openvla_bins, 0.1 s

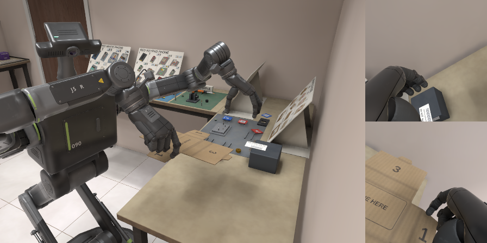R -57 80 699, 3 84 54, 86 26 -45, 34, tips 15 15 122, 15 82 121, 7 45 63, -10 43 56, -22 41 51. L 210 -33 934, -1 91 42, -94 -15 31, 82, tips 15 1 124, 21 -95 126, 4 -96 125, -12 -96 122, -28 -96 106. Base. Camera 633, 0 -90 -43

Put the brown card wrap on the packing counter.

137 140 140 128 125 124 51 128 128 128 128 128 128 128 128 128 128 128 128 128 128 128 126 136 136 128 113 121 191 128 123 129 128 130 128 128 130 128 128 128 128 128 128 128 128 128 128
